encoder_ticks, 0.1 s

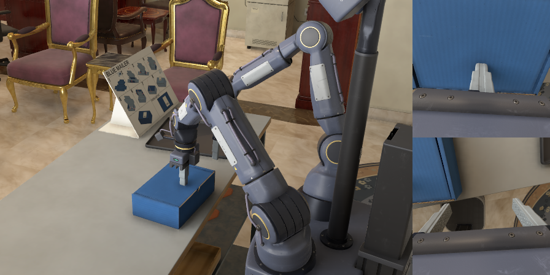R joints -19 24 -17 107 -18 48 10, 446 -202 137, 7 1 -100, 8 -100 0, 110. L joints -29 50 0 87 -23 53 48, 483 -16 89, 4 -1 -100, 8 -100 2, 0. Torso joints 534. Base. Camera -312 1180 945, 46 -77 -44, -85 -52 2
1827,2322,1854,3267,1849,2597,2163,110,1722,2615,2047,3042,1787,2646,2599,0,534,0,0,2048

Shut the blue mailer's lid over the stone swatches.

1826,2322,1853,3266,1848,2598,2164,110,1725,2609,2047,3049,1788,2643,2597,0,533,0,0,2048
